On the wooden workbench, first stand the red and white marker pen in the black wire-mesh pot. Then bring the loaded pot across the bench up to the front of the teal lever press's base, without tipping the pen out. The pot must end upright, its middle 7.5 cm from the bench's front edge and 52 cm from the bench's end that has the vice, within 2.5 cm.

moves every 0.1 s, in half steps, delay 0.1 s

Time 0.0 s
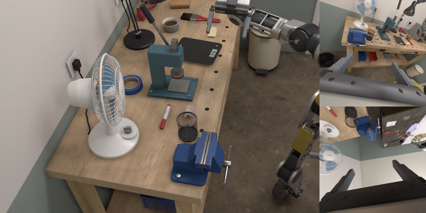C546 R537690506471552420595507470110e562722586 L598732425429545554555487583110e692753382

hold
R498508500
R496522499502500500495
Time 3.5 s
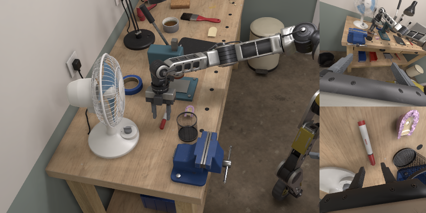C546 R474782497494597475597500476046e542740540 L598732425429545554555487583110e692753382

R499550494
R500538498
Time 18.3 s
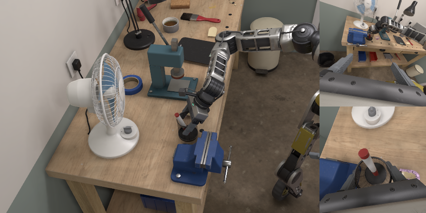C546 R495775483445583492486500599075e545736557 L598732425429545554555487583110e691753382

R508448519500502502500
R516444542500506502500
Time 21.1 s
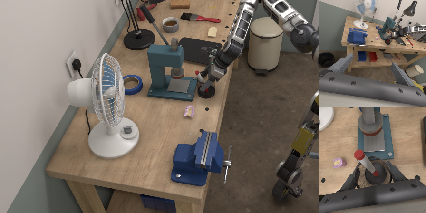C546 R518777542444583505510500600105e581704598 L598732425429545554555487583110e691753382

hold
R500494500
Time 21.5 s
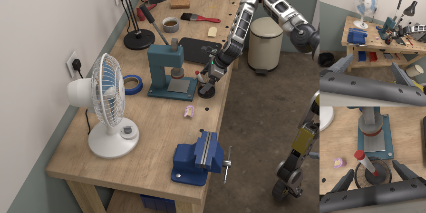C546 R518775542444583506510500600110e581703598 L598732425429545554555487583110e691753382

R518426498
R524404497
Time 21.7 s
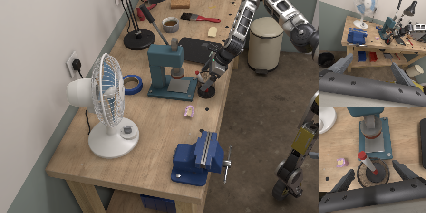C546 R519771542444583505510500600110e583702598 L598732425429545554555487583110e691753382

R526400496
R524414499e531496509
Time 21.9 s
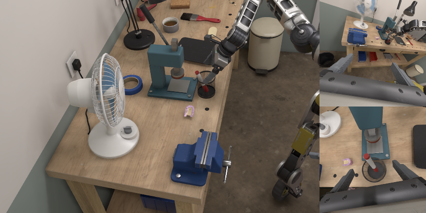C546 R522760542444583505510500600110e587700599 L598732425429545554555487583110e691753382

R518440498
R510466498
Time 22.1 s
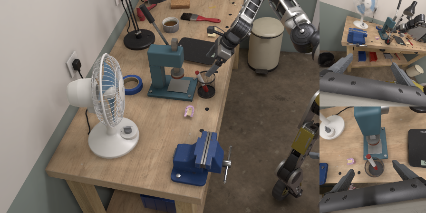C546 R525751542444583505510500600110e591699601 L598732425429545554555487583110e691753382

R502486500
R500496500
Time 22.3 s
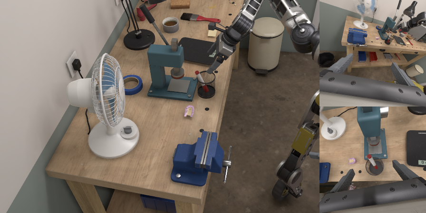C546 R525748541444583505510500600110e592699601 L598732425429545554555487583110e691753382

hold
hold
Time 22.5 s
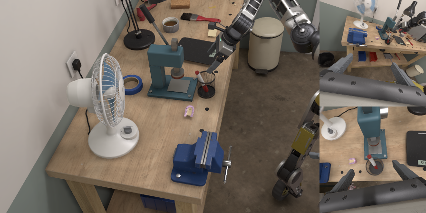C546 R525748541444583505510500600110e592699601 L598732425429545554555487583110e691753382

hold
hold
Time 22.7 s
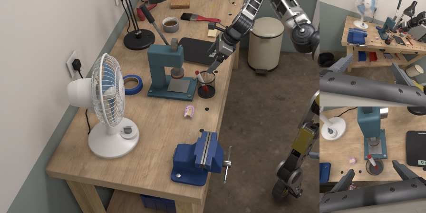C546 R525748541444583506510500600110e592699601 L598732425429545554555487583110e691753382

hold
hold
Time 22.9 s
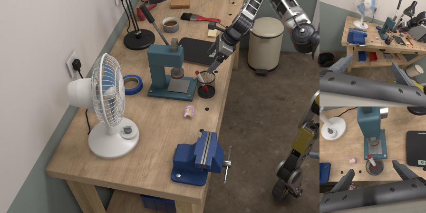C546 R525748541444583506510500600110e592699601 L598732425429545554555487583110e691753382

hold
hold
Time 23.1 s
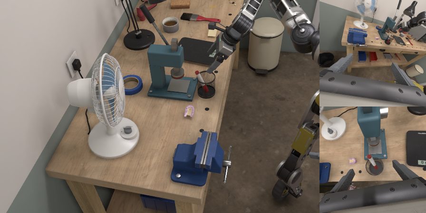C546 R525748541444583506510500600110e592699601 L598732425429545554555487583110e691753382

done
